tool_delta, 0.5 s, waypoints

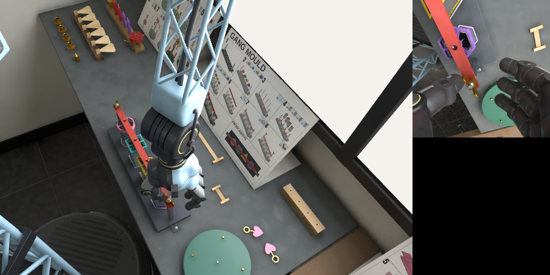R -36 757 352, 1 100 0, 99 -1 11, 48, tips 0 -37 176, 30 34 178, 0 34 178, -30 33 178. Camera 905, 5 82 57, 100 -6 0

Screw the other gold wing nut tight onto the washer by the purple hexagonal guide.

R499497500499500502491t500501500i500490500m500490500r500489500
